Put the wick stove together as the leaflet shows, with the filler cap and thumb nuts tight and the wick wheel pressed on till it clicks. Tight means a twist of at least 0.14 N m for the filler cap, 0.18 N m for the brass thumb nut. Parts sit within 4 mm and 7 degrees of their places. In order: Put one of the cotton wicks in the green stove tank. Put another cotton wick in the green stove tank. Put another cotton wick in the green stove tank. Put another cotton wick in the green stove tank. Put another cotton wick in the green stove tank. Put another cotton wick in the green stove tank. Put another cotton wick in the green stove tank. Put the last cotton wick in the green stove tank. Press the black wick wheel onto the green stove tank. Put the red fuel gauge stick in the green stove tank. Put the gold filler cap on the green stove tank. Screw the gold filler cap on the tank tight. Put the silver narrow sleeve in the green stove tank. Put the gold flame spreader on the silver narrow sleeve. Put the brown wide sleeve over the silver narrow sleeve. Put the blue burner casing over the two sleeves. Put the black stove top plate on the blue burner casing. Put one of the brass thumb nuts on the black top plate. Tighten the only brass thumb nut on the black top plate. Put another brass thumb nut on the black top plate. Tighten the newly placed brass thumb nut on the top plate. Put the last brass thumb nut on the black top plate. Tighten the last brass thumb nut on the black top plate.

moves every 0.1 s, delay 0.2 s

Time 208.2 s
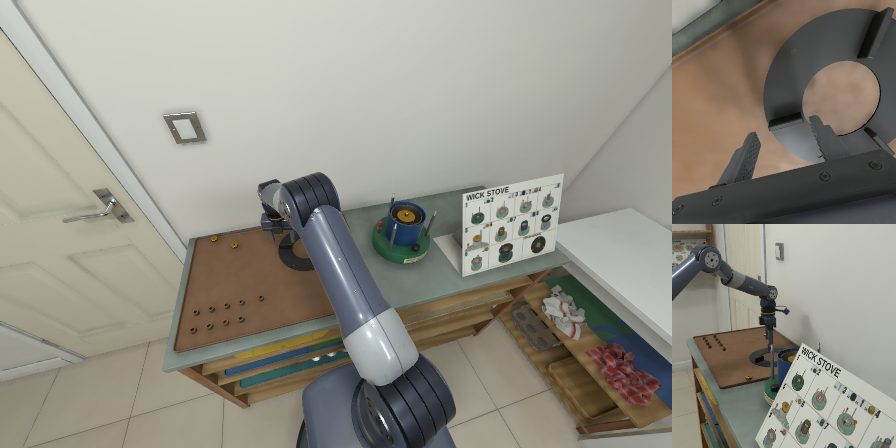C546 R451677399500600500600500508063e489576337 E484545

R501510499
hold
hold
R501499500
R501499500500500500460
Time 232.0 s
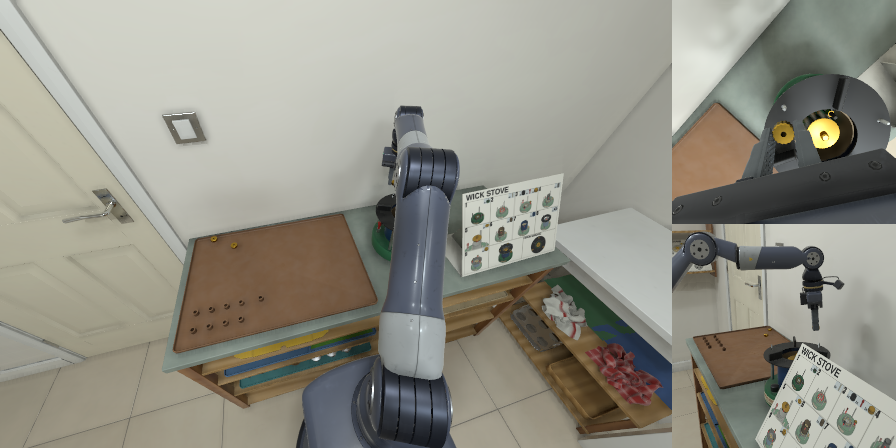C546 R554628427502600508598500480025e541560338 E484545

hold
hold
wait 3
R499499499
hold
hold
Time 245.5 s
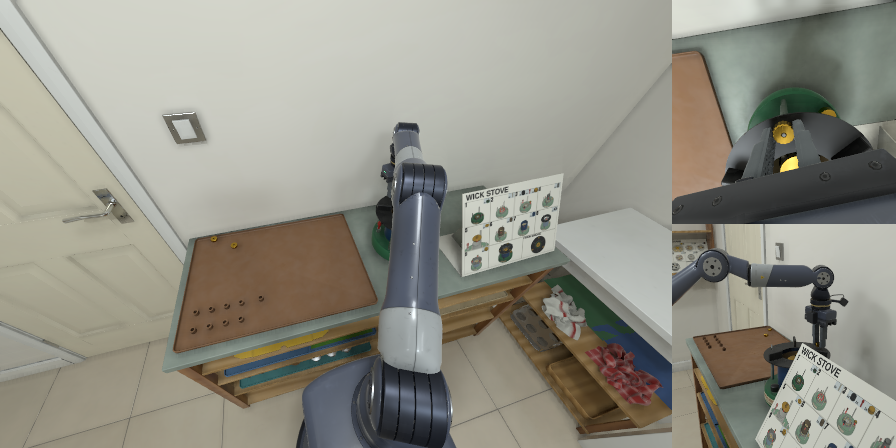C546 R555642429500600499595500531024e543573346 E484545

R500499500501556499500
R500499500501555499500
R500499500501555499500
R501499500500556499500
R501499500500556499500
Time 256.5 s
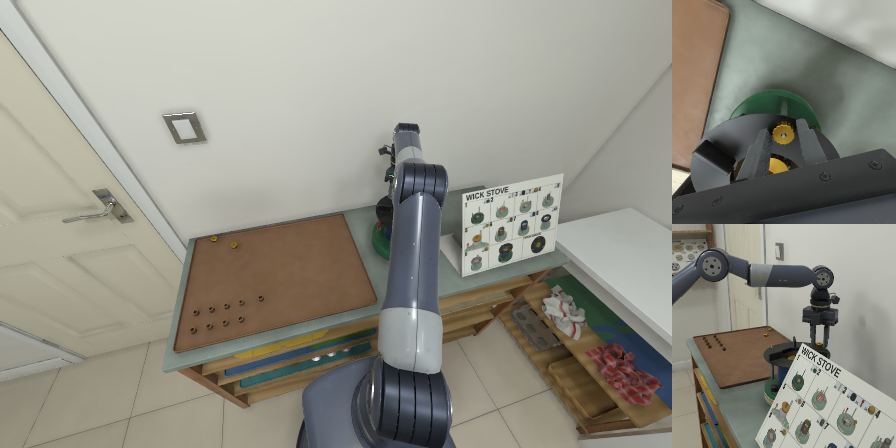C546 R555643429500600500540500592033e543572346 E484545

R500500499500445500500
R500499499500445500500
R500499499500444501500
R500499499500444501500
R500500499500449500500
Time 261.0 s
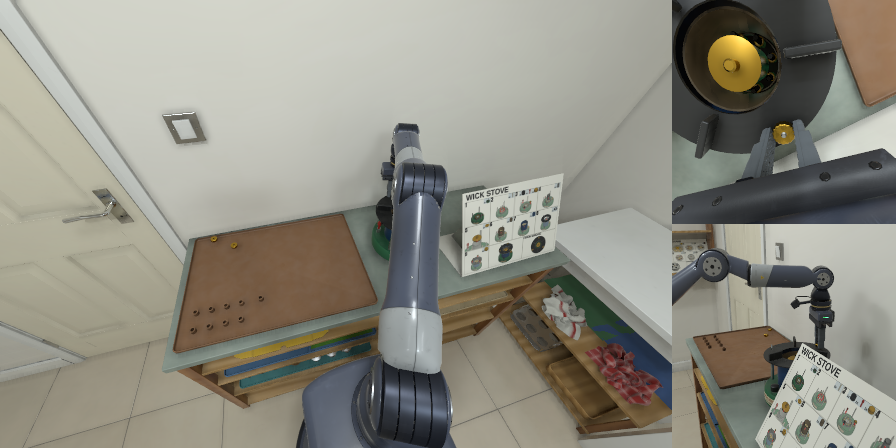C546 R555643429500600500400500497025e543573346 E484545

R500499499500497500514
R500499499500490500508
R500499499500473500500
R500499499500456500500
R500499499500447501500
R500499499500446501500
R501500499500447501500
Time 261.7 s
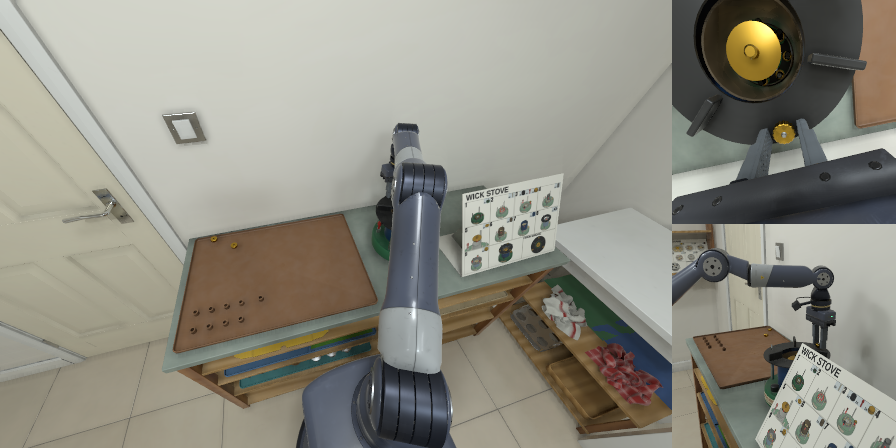C546 R555643429500600500408500460033e543573346 E484545

R500499498500446500500
R500499498500446500500
R500499499500445501500
R500499500500446501500
R500499499500446500500
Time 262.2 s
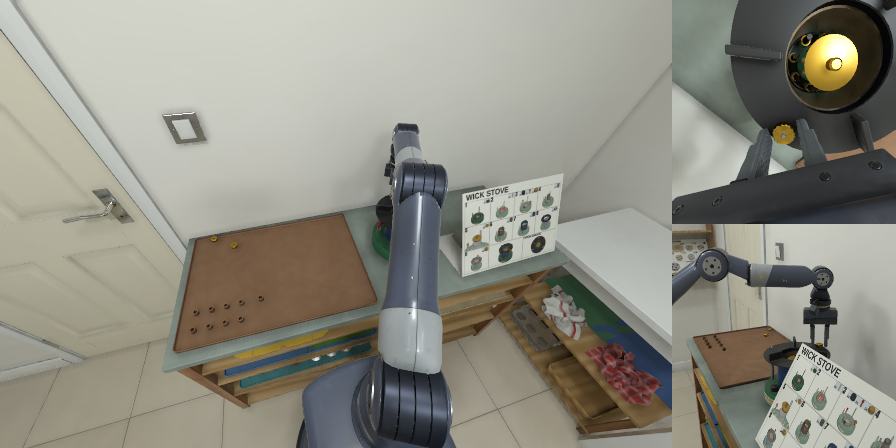C546 R555643429500600500496500400033e543573346 E484545

R500499498500446500500
R500499499500447501500
R500499500500447501500
R500499499500446500500
R500499498500446500500
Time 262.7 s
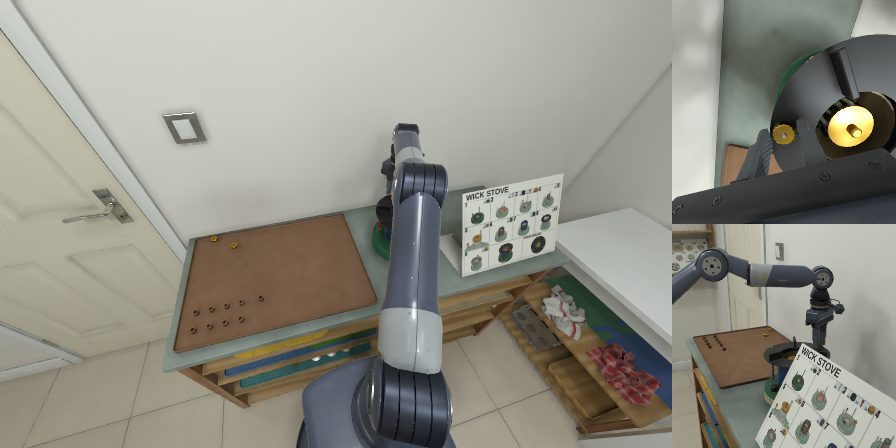C546 R555643429500600500577500436033e543572346 E484545

R500499499500446500500
R500499499500445500500
R500499499500450500500
R500499499500469500500
R500499499500489500500
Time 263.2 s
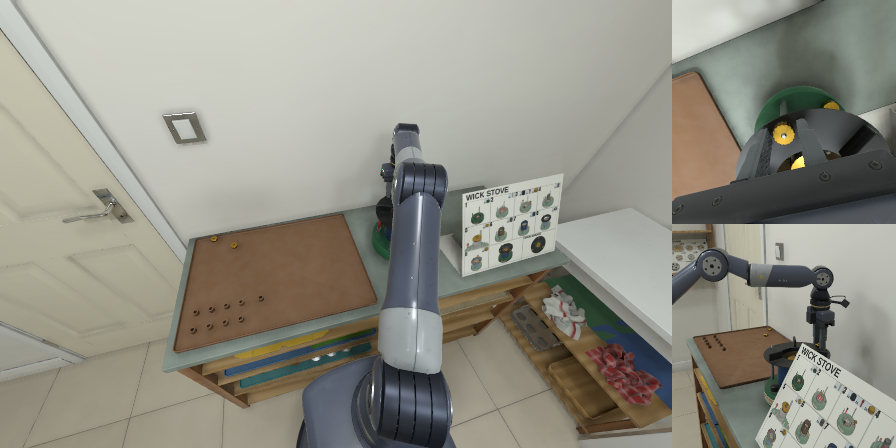C546 R555643429500600500595500532033e543572346 E484545

hold
hold
R500499499500503500467
R500499499500510500500
R500500499500527500500
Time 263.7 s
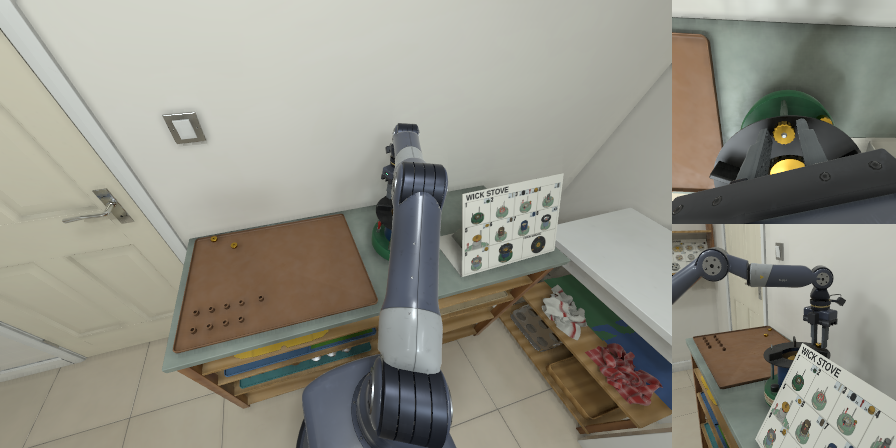C546 R555643429500600500583500555033e543572346 E484545

R500500499500545500500
R500500499500552500500
R500500499500554500500
R500500499500553499500
R500500499500554499500
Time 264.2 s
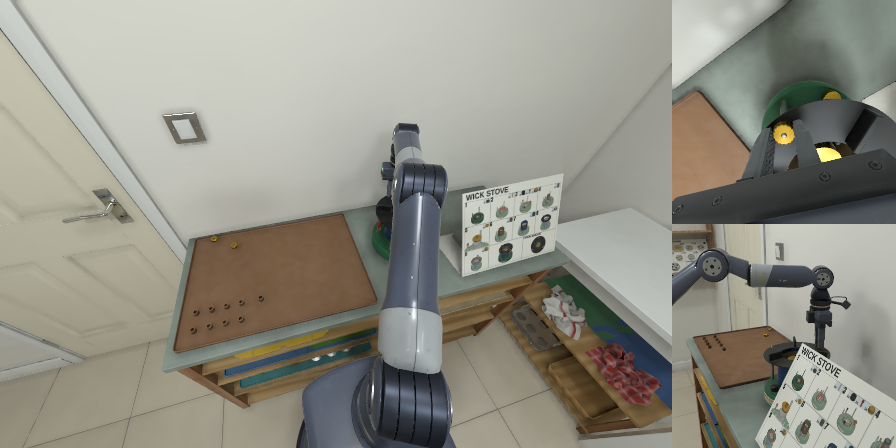C546 R555643429500600500598500480025e543573346 E484545

R500500499500554499500
R500499499500555499500
R500499499500555499500
R500499499500553499500
R500499499500553499500
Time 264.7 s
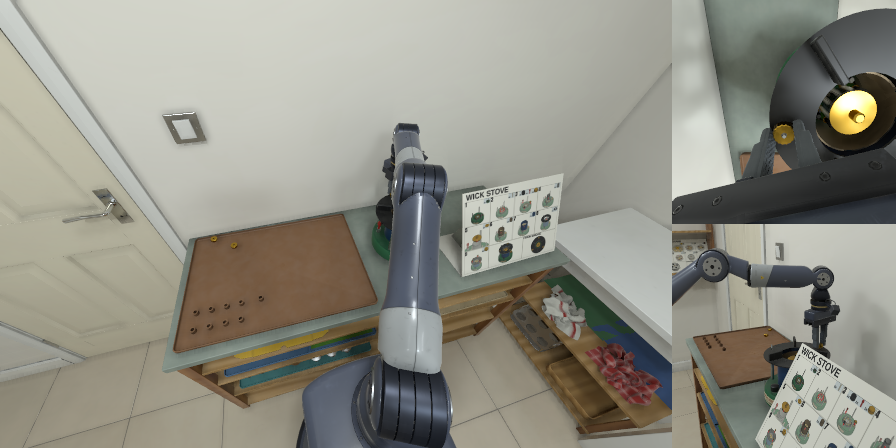C546 R555643429500600500535500406025e543573346 E484545

R500499499500554499500
R500499499500554499500
R500499499501550499500
R500499499501531500500
R500499499500511500500
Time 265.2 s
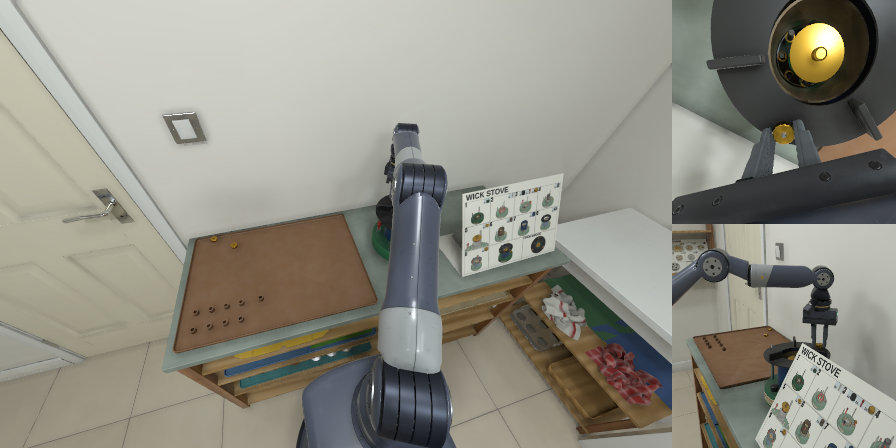C546 R555643429500600500441500419025e543573346 E484545

R500499499500503500500
hold
hold
R500499499500500500515
hold
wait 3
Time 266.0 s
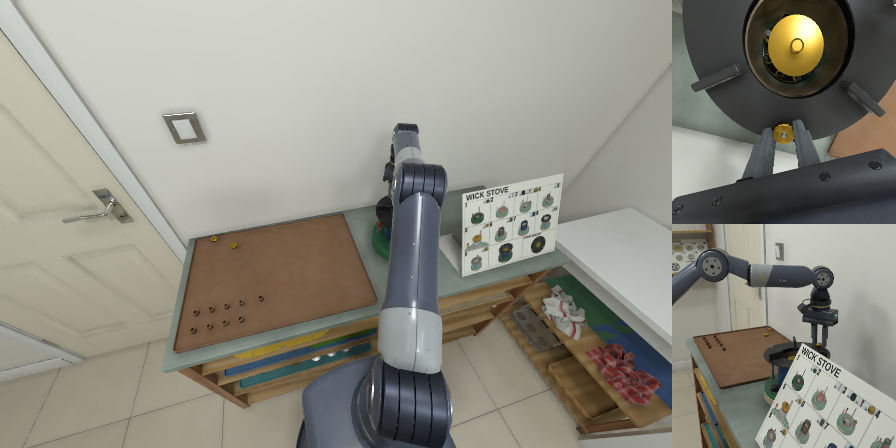C546 R555643429500600500433500426024e543573346 E484545

hold
R500498499
R498489498
R494482497
R480483495500495499500
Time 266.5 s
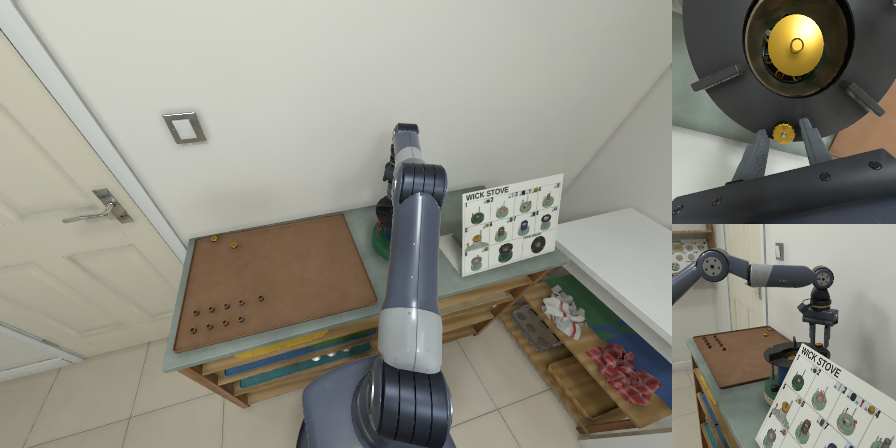C546 R555642429500600500433500426039e543572346 E484545

R466492492498488498500
R457498490498484497500
R456502489498483497500
R457503490498482497500
R459505491498482497500
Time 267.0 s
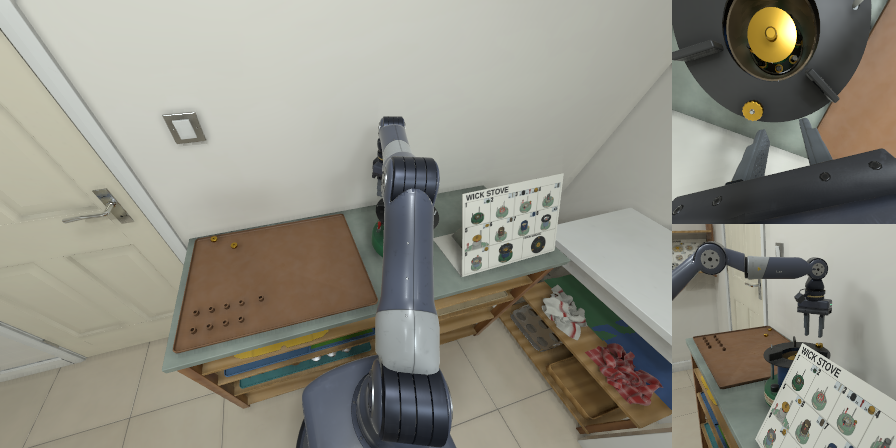C546 R540638426504600498448500415039e533566343 E484545

R461505491499483497500
R461505491499482497500
R462506491499482496500
R463506492499482496500
R464506492500482497500
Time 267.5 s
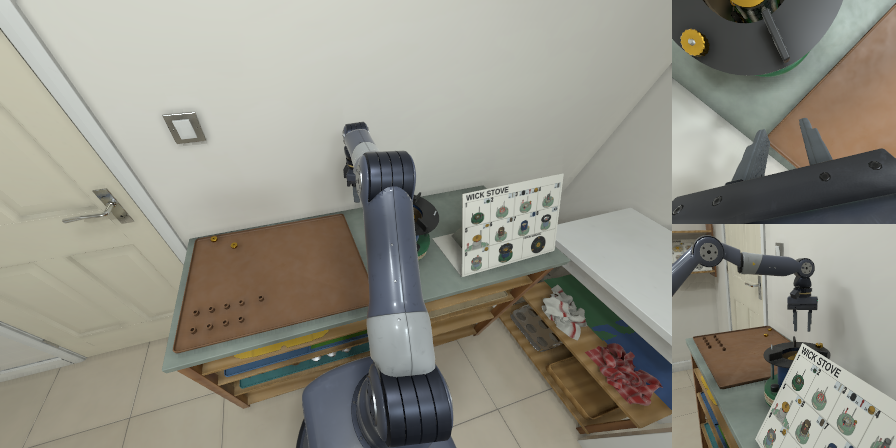C546 R518641421511599498479500402039e520563340 E484545

R466506493500483497500
R465506493500483496500
R465507493500482496500
R466507493501482497500
R466507494501482497500
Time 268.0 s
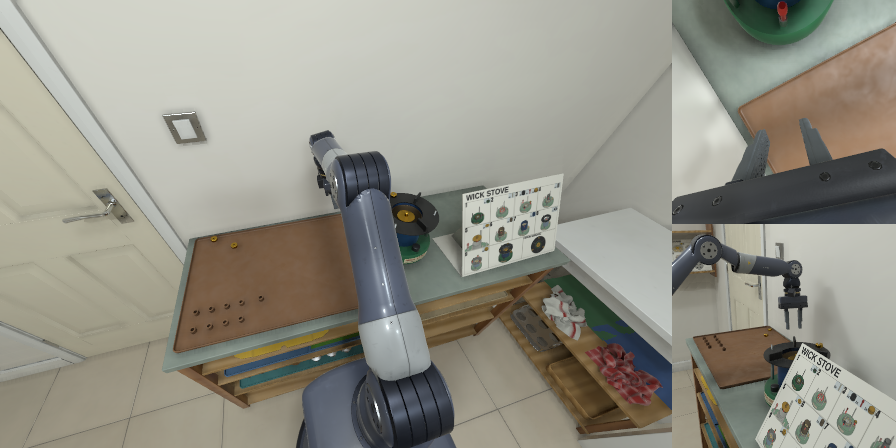C546 R500644418518598502509500400039e511563338 E484545

R467506494501482497500
R467507494501482497500
R467507494502483497500
R466507494502483497500
R466507494502482497500
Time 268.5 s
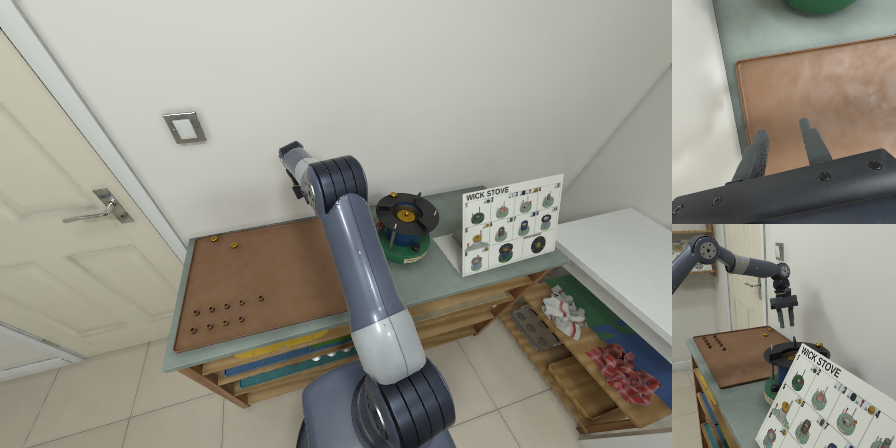C546 R479649414523597511545500411039e499564334 E484545

R467507494503482497500
R466508494503482497500
R465508494503482498500
R465508494503483498500
R465508494503482498500
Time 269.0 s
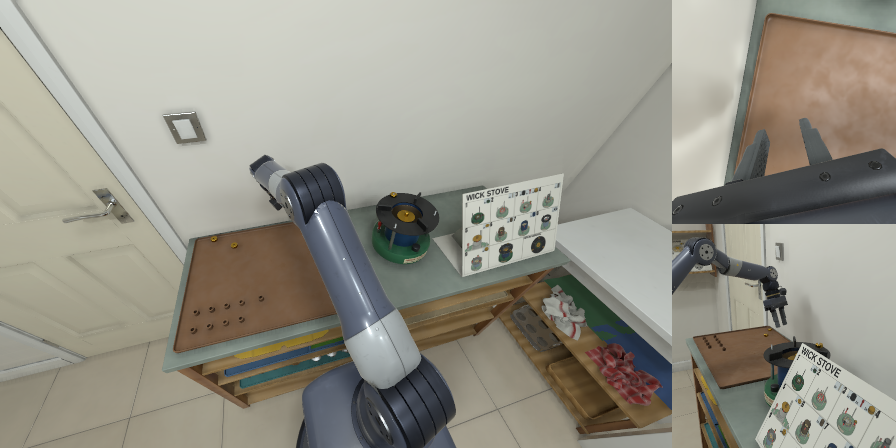C546 R460653411523594524573500431039e489567331 E484545

R464508495503482498500
R464509494503482499500
R462510493503482499500
R462509494504483499500
R460510494504482499500
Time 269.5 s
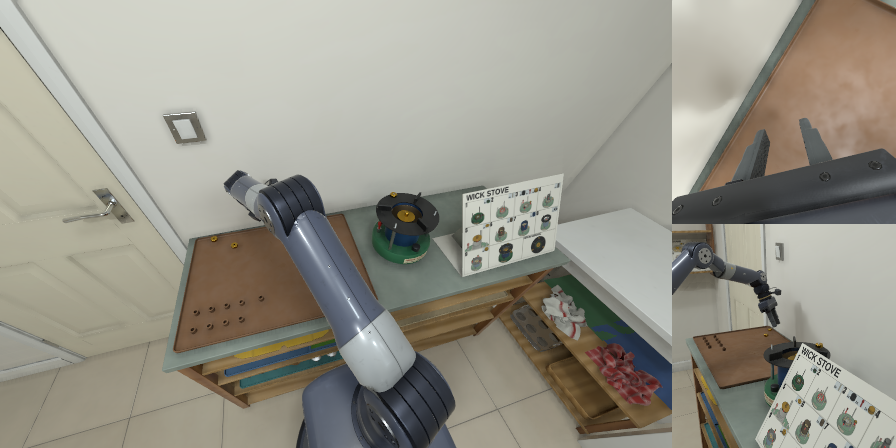C546 R440658408516592536591500459039e480571327 E484545

R461511493504482500500
R460512492504482500500
R457514492504482500500
R457515493504483500500
R458518492504483501500
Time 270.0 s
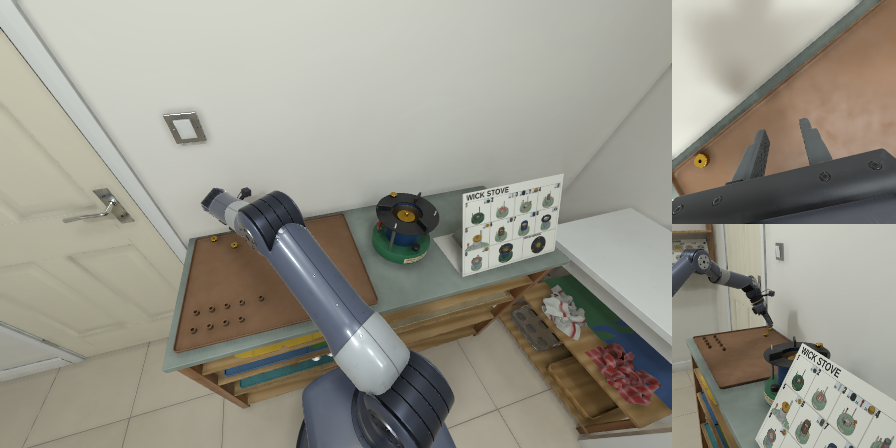C546 R417665405504589546600500492039e470580324 E484545

R469520494502488501500
R482519496501494501500
R492512498501497501500
R498503499
hold
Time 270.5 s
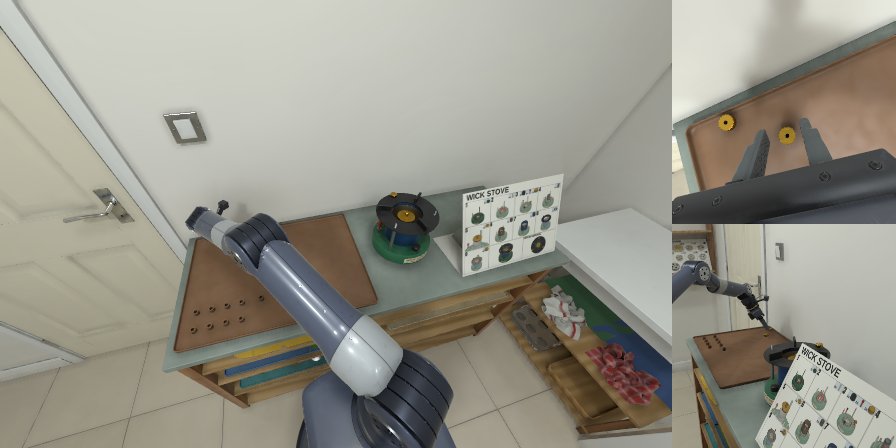C546 R401675402494587549599500513039e465589323 E484545

hold
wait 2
R502498500
R503498500
hold
hold
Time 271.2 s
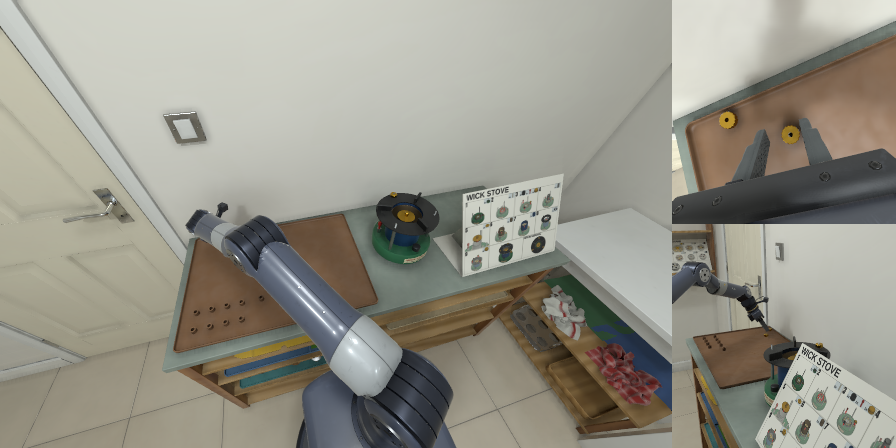C546 R400676402493587550599500514039e464590323 E484545

hold
R502507498
R504515497
R504518498
R502515499
R501508499
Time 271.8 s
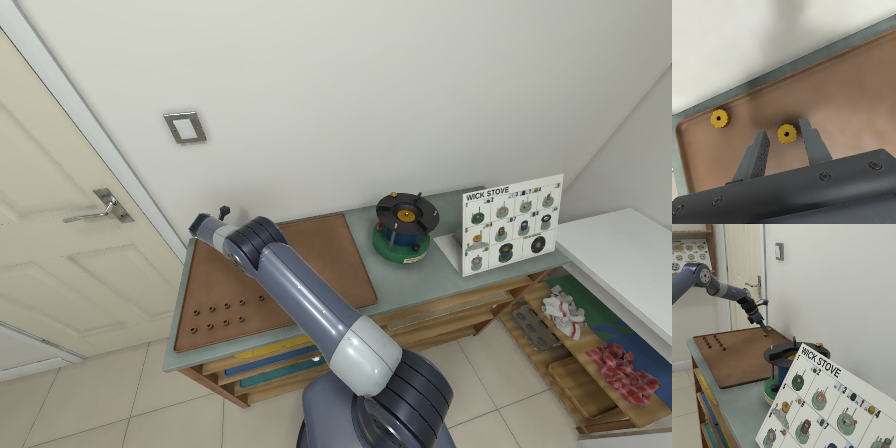C546 R401681401493587550599500514039e464592324 E484545

R501502499
R501499499500500500500
hold
R501499500500500500461
hold
hold
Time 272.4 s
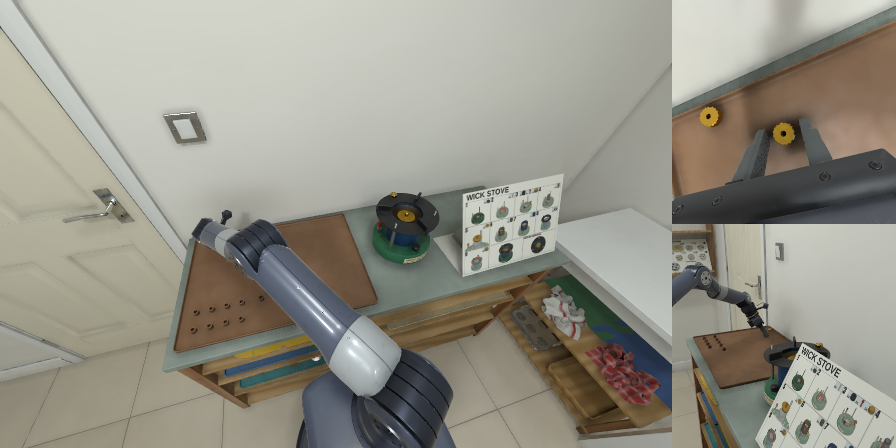C546 R401684401493587550599500514039e464593324 E484545

hold
R502497499
R504487499
R509476499
R522469500500501500500
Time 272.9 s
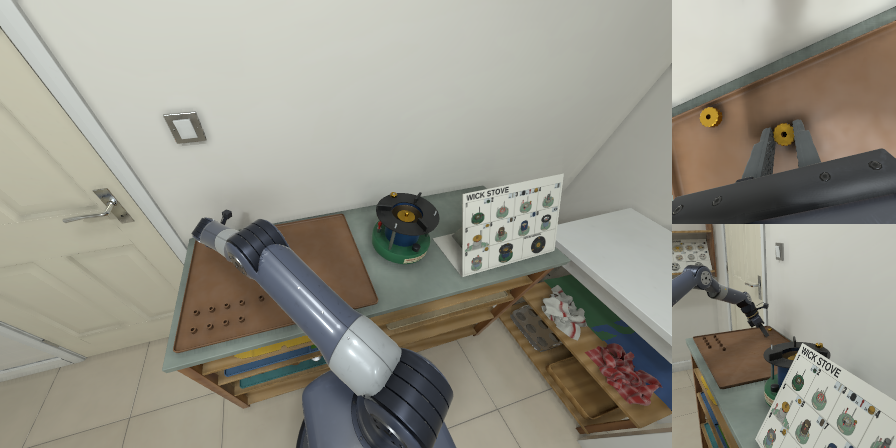C546 R402683401493587549599500514025e464593324 E484545

R536469500
R545472500500501500500
R550474500500502500500
R551477501
R551479501
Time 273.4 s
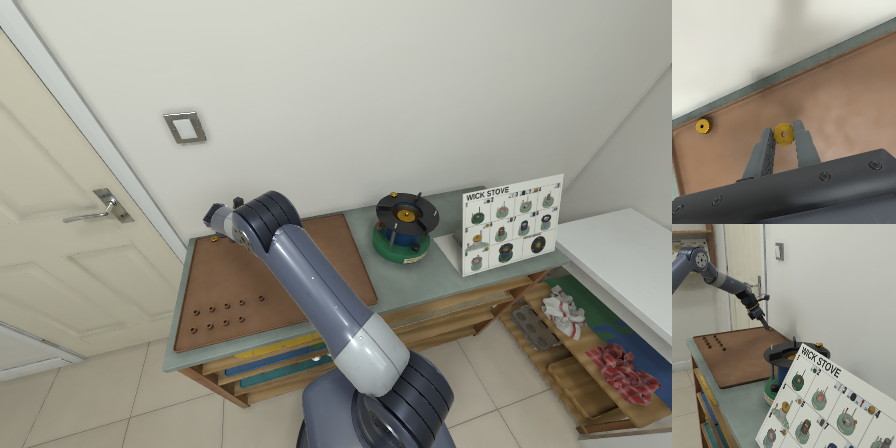C546 R418668401493586550599500513025e472575323 E484545

R553480500500502500500
R554480500
R554482500499502500500
R552483500499502499500
R553483500500502499500
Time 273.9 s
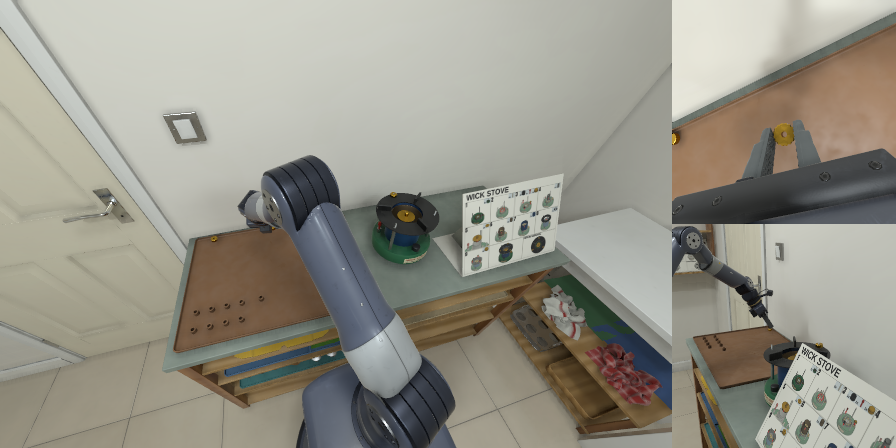C546 R446657402494586550600501510025e489556320 E484545

R553483500500502500500
R554484501500502500500
R554484501500502500500
R553485500500502500500
R553485500500502500500
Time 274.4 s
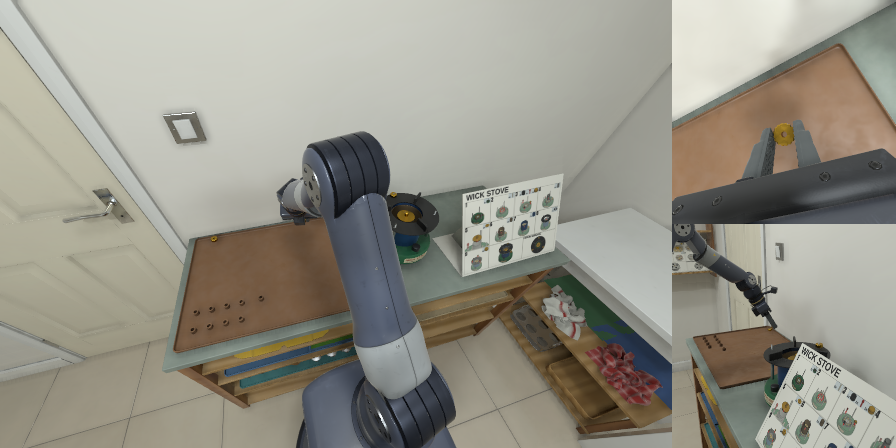C546 R474649403496587550600500506025e505545316 E484545

R554486500500502500500
R554486500500502500500
R553486500500502499500
R553486501500502499500
R553487501500502500500
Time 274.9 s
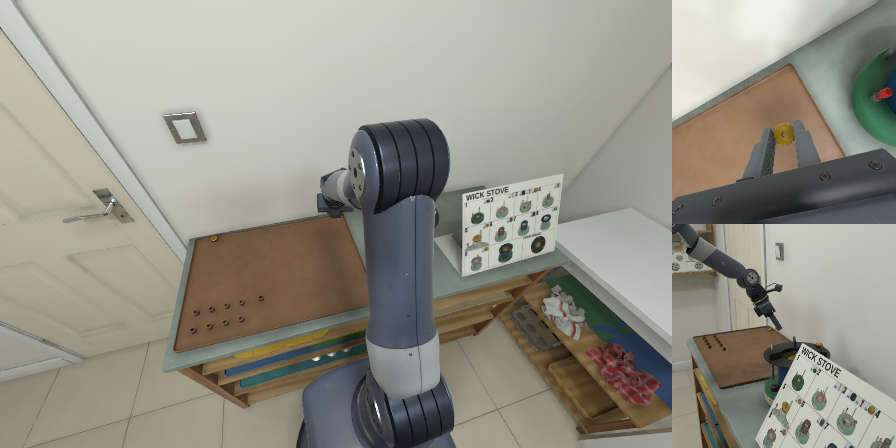C546 R503641404498586550600501503025e519538310 E484545

R554487500500502500500
R553487500500502500500
R553488500500502500500
R554488501500502500500
R554488501
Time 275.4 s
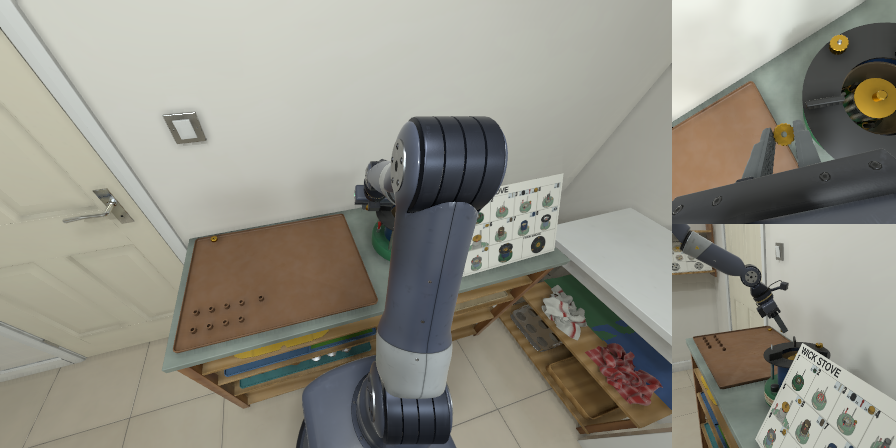C546 R535634404500586550600501499025e533535305 E484545

R554489501500502499500
R553490501
R554491500500502500500
R553493500
R553495500500502500500
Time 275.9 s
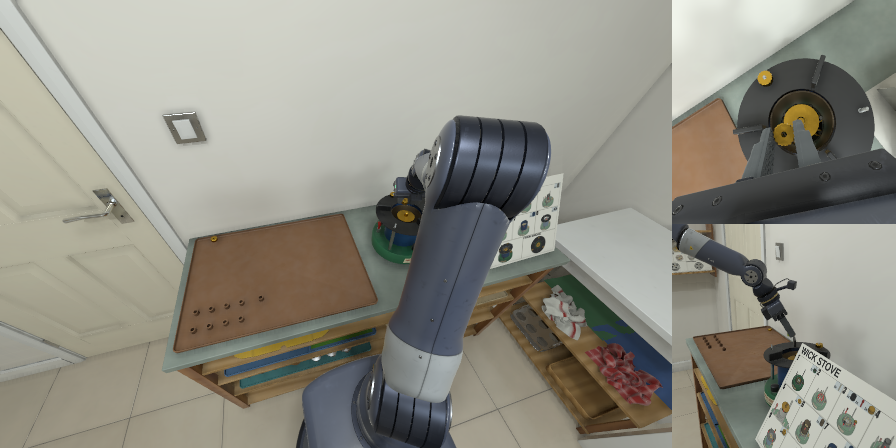C546 R562628405501586550600500497025e540535305 E484545

R548498501
R537505500
R522510500
R510507500
hold
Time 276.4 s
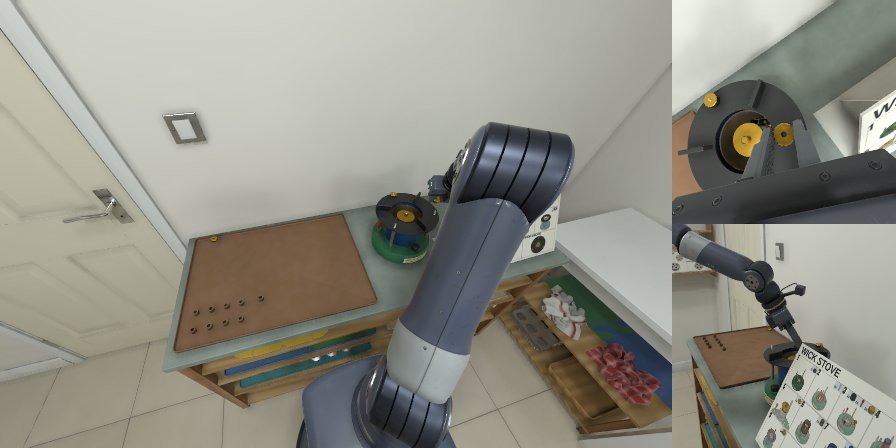C546 R586629405502587550600501495025e550538308 E484545

hold
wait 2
R499500499
R498500499
R498500499
hold
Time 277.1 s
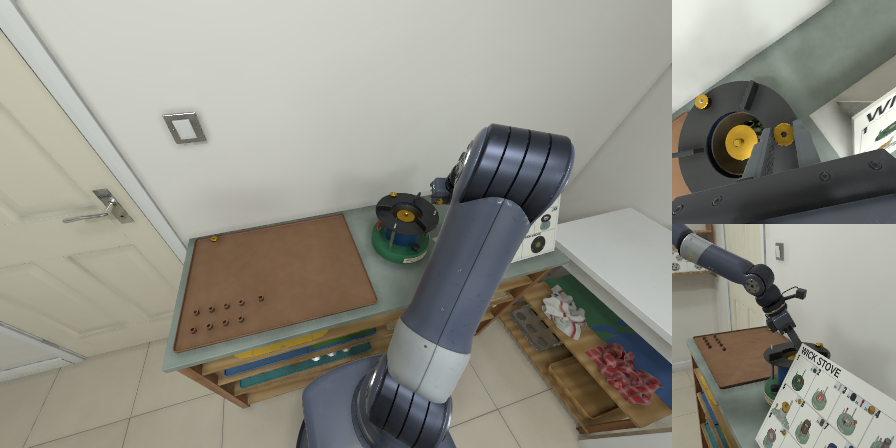C546 R587630406502587550600500494025e552539310 E484545

hold
R501506500
R502512500
R503514500
R502513500
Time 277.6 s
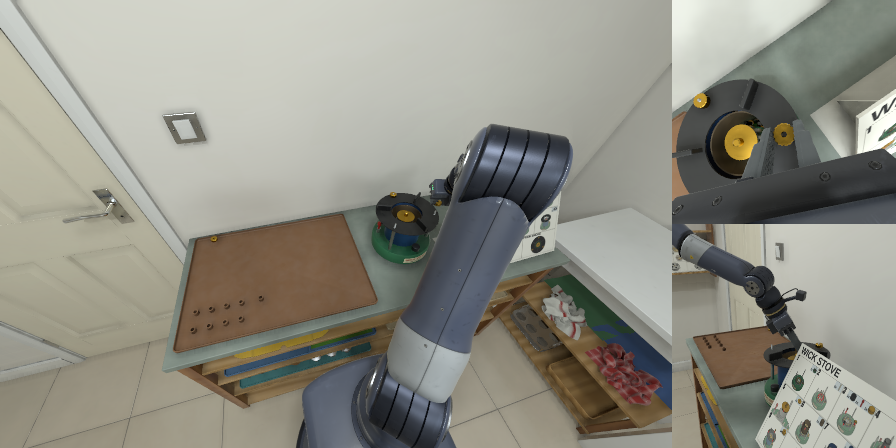C546 R587632406502587550600500494025e552540310 E484545

R501510500
R500507500
R500507499
R500508499
R499509500
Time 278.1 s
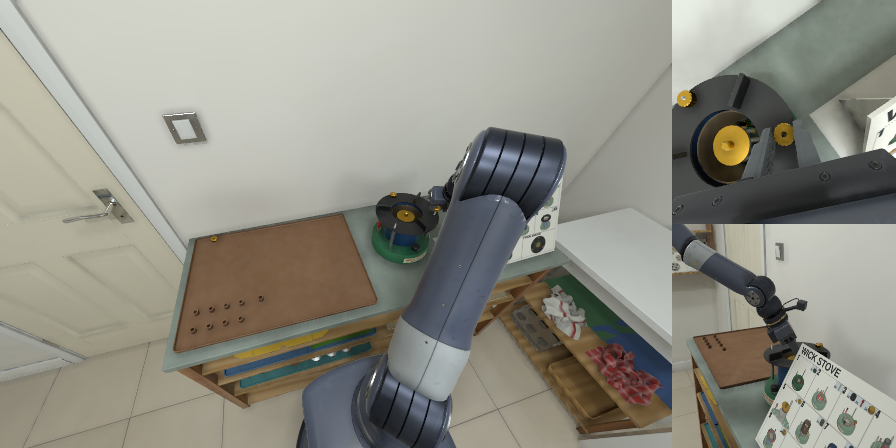C546 R588638406503587550600500494025e554542313 E484545

R499508500
hold
R499502500
R499502500500500500500
hold
R499502500500500500515
R499502500500500500512
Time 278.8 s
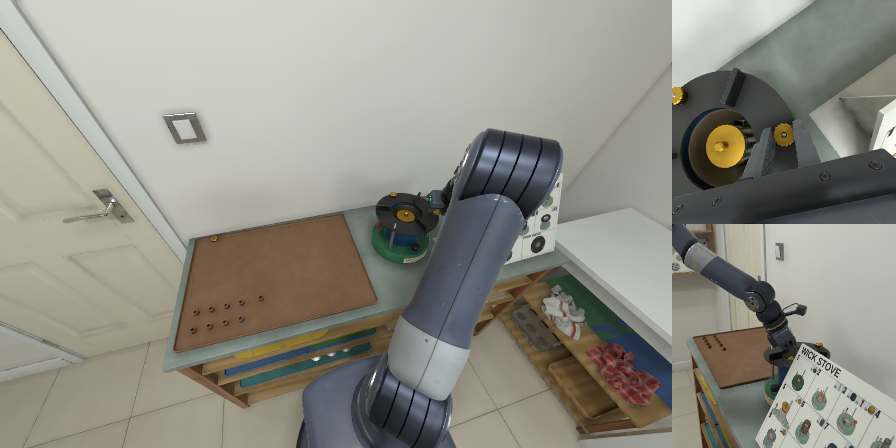C546 R588641406503586550600500494024e555543314 E484545

hold
hold
R500499499499500500500
R500498498493501499500
R500498497486502497500
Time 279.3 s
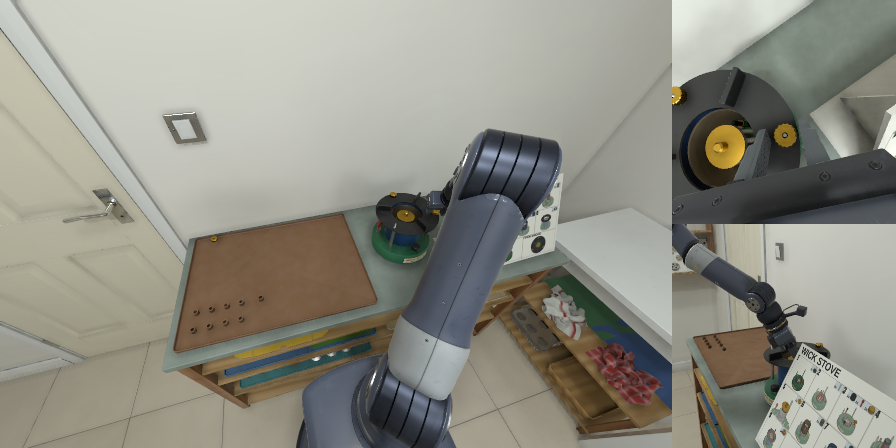C546 R588642406503587550600500494036e555543314 E484545

R501498498483503496500
R501499498482503496500
R501499499482503496500
R500500499482503496500
R501500499483503496500
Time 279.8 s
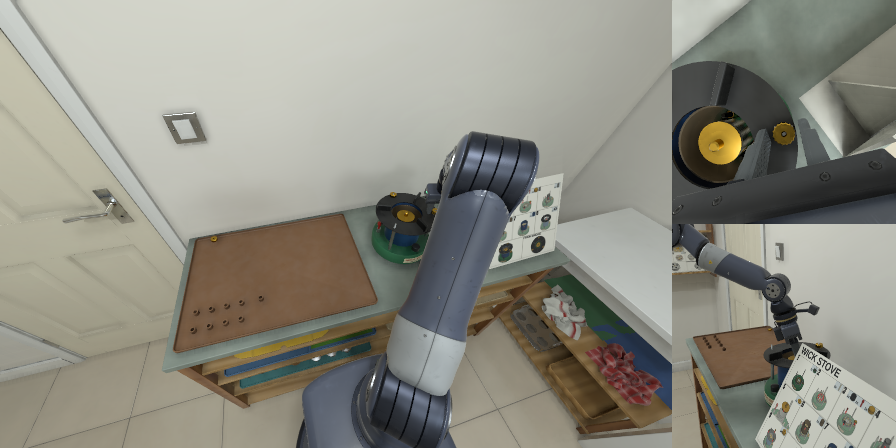C546 R588641405509596525599493491036e553546320 E484545

R500500499483499496500
R500500498487480497500
R500500499490460499500
R500499499492451501500
R500499499492448501500
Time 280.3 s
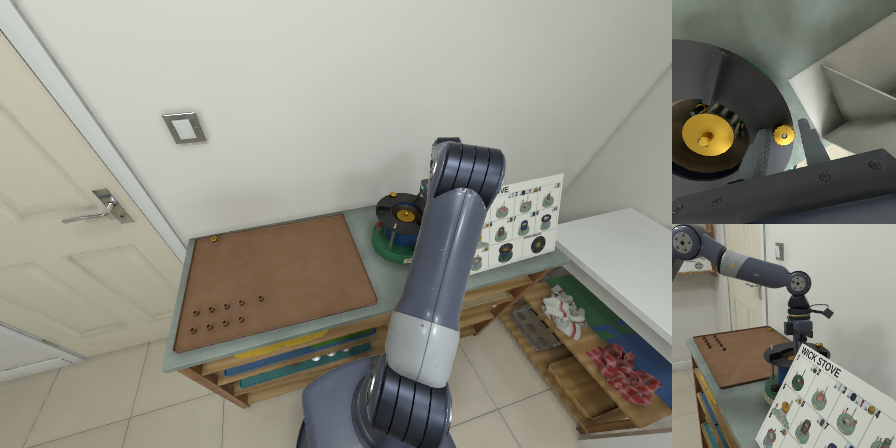C546 R588642405516599499598485512036e553555330 E484545

R500499498492449501500
R500499499492449501500
R500500500492448501500
R500500499492448501500
R500499499492449501500
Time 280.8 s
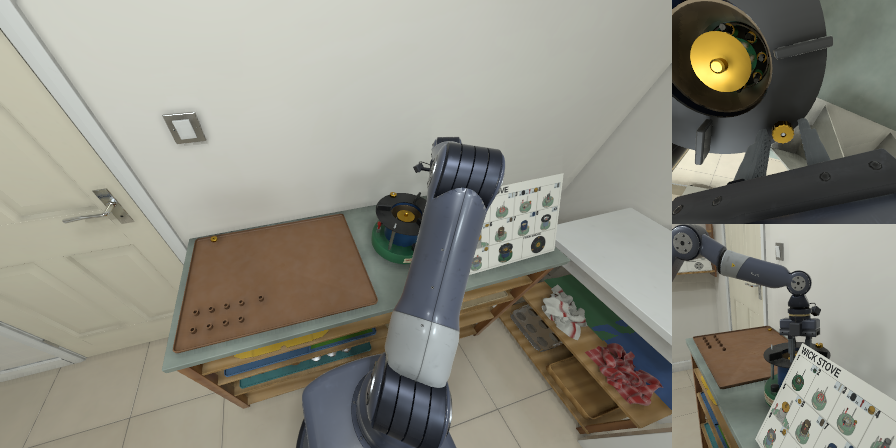C546 R588642405516599499544494589036e553555330 E484545

R500499499492448501500
R500499499492449501500
R500499499492449501500
R500499499492448501500
R499500499493453501500
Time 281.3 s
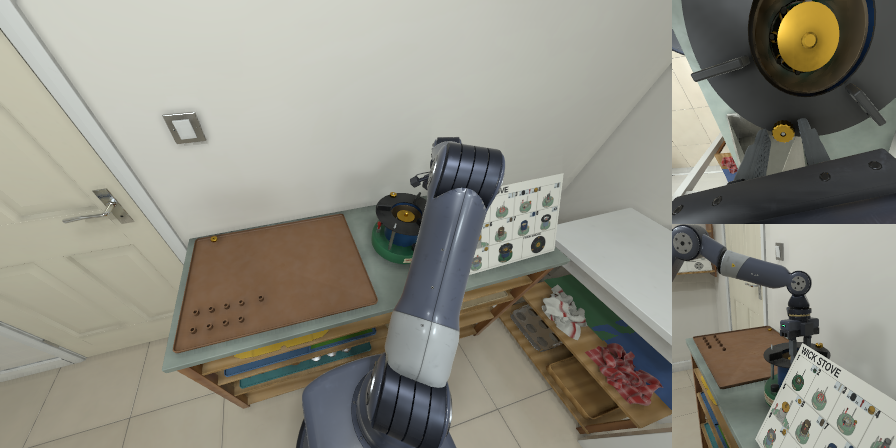C546 R588642405516599499451509587036e553555330 E484545

R499499499495470501500
R500499499
hold
hold
R499499499501503500464
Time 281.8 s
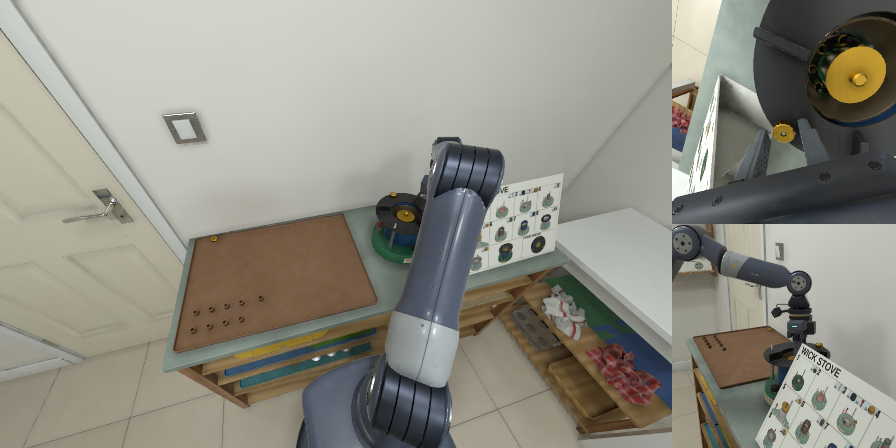C546 R588642405515599498412514546036e553555330 E484545

R499499499502510499500
R499499499505528499500
R500499499507545499500
R500500499508552499500
R500500499509554499500
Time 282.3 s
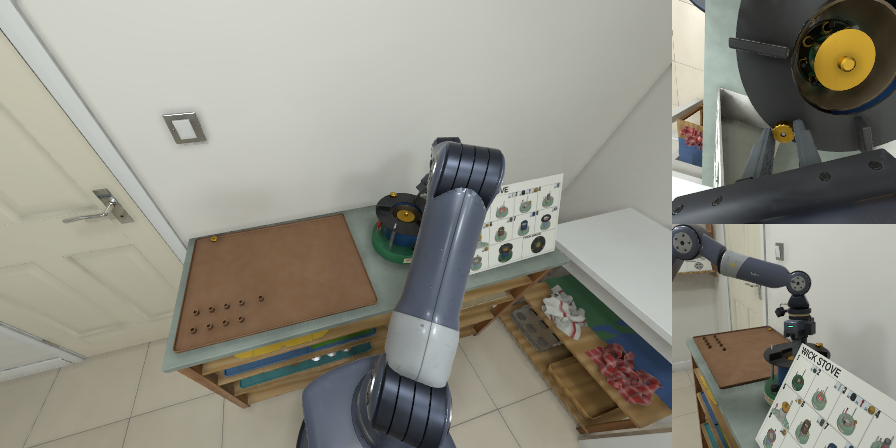C546 R588642405516599499430512571025e553555330 E484545

R500500499509555499500
R500500499509555499500
R500500499509554499500
R500499500509555499500
R500499500509555499500
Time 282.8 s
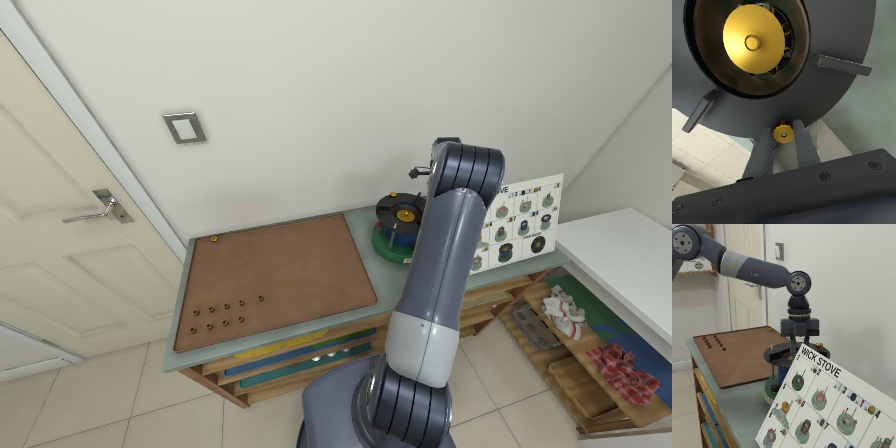C546 R588642405515599499524498597025e553555330 E484545

R500499500510556498500
R500499500510555497500
R500499500510555497500
R500499500510555497500
R500499500510556498500
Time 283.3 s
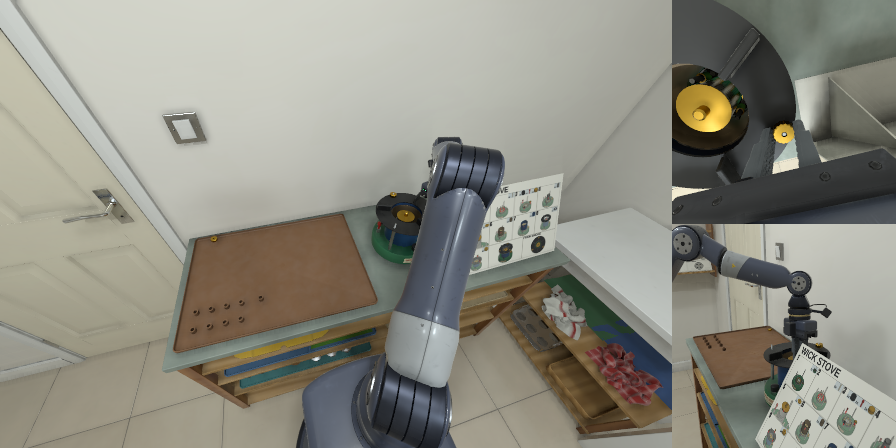C546 R588642405515599498595487528025e553556331 E484545

R500499500509554498500
R501499500509555498500
R501499500509555498500
R501499500509555498500
R501499500509554499500
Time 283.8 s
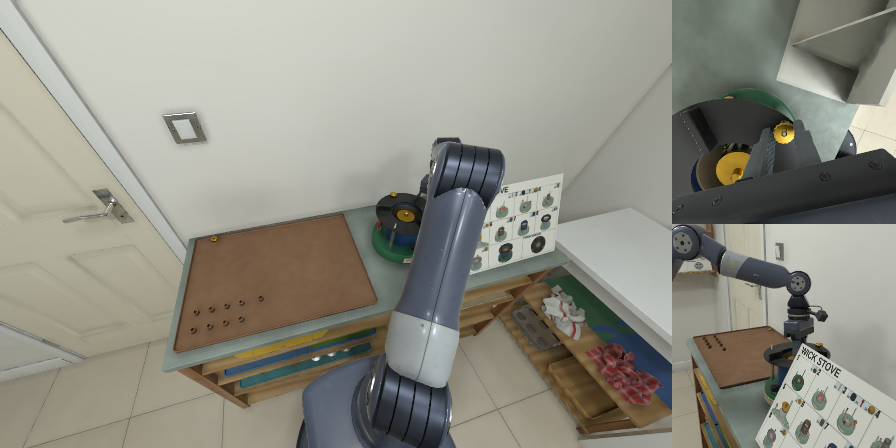C546 R588642405515599499571488430025e553555330 E484545

R501500499509555499500
R500500499509554499500
R500500499509555498500
R500500500509555498500
R501499500510556499500
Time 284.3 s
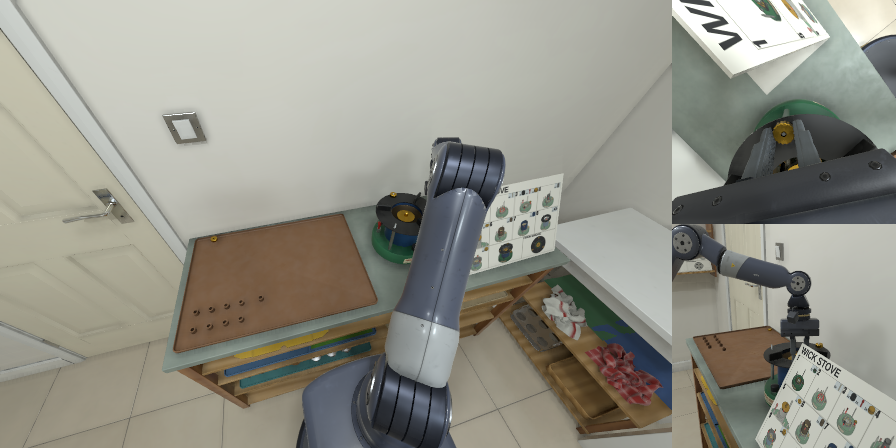C546 R588642405515599498467504406025e553555330 E484545

R501499500510555498500
R501499499510555498500
R501499499510555497500
R501499499509551497500
R501500500505532498500
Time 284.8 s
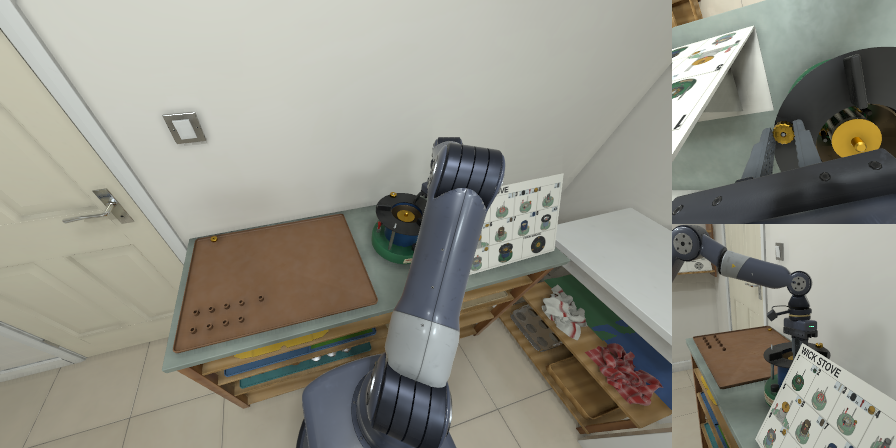C546 R588642405514599499405513472025e553555331 E484545

R501500500502512499500
hold
hold
R501500499500496499514
R501500499499490499508
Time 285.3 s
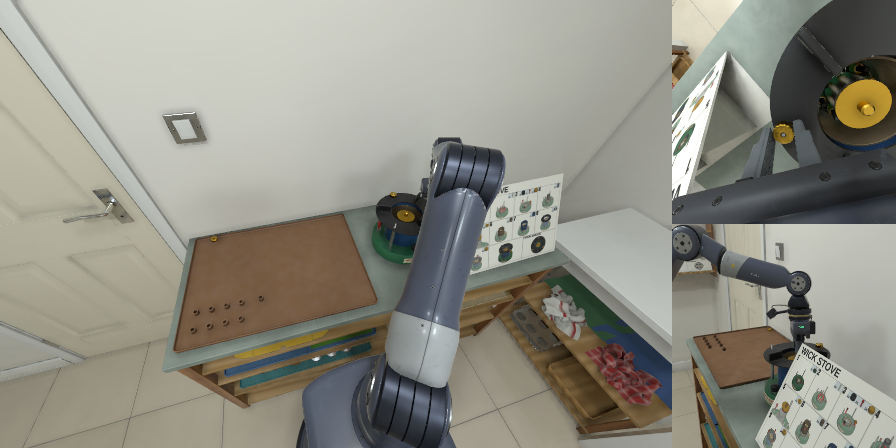C546 R588642405514599499402514512025e553555330 E484545

R500499499496472499500
R499499500493454500500
R499499500491446501500
R500500499491446501500
R500499499491445501500
